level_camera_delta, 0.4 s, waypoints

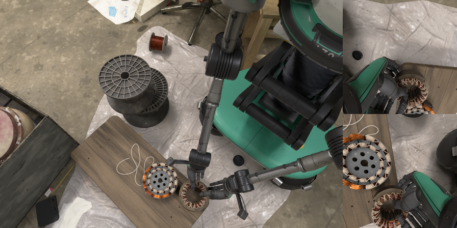R 68 1036 180, 1 76 -64, -2 65 76, 40, tips 15 18 125, 21 73 126, 4 73 125, -12 72 121, -28 71 109. L 124 1031 132, -83 56 -2, -56 -83 0, 46, tips 15 -15 124, 21 -77 126, 4 -76 126, -13 -74 122, -28 -75 109. Camera 1181, -1 90 43, 100 2 0

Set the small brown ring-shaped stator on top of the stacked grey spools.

R500500500500500500479t502532490i499484496m500491497r500497500l500499500 L500500500500500500479t502466491i499519496m501509497r500503500l500501500
